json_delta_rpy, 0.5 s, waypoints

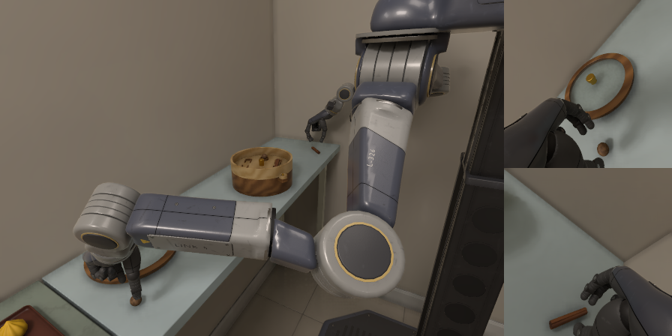R 428 -442 60, 0 0 -100, 100 -5 0, 33, tips 15 23 125, 24 70 126, 6 71 125, -10 40 66, -21 39 59. L 451 518 53, 0 0 -100, -95 32 0, 42, tips 15 -18 125, 24 -76 125, 6 -75 125, -10 -40 66, -21 -39 59. Base. Camera 30 731 448, 50 -78 -39, -85 -52 -5

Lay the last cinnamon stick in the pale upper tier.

{"right": {"position": {"x": 0.4, "y": -0.2, "z": -10.5}, "rotation": {"roll": -0.2, "pitch": -0.7, "yaw": 33.0}, "thumb": {"thumb_x": 0.0, "thumb_y": 0.2, "thumb_z": 0.0}, "index": {"index_x": 0.0, "index_y": -0.1, "index_z": 0.0}, "middle": {"middle_x": 0.0, "middle_y": 0.3, "middle_z": 0.0}, "ring": {"ring_x": -0.1, "ring_y": -0.4, "ring_z": -0.6}, "little": {"little_x": -0.3, "little_y": -0.4, "little_z": -0.5}}, "left": {"position": {"x": 0.2, "y": 0.0, "z": -0.1}, "thumb": {"thumb_x": 0.1, "thumb_y": -0.1, "thumb_z": 0.0}, "index": {"index_x": -0.1, "index_y": 0.6, "index_z": 0.0}, "middle": {"middle_x": 0.0, "middle_y": 0.6, "middle_z": -0.1}, "ring": {"ring_x": 0.0, "ring_y": 0.1, "ring_z": -0.1}, "little": {"little_x": 0.2, "little_y": 0.0, "little_z": 0.0}}}
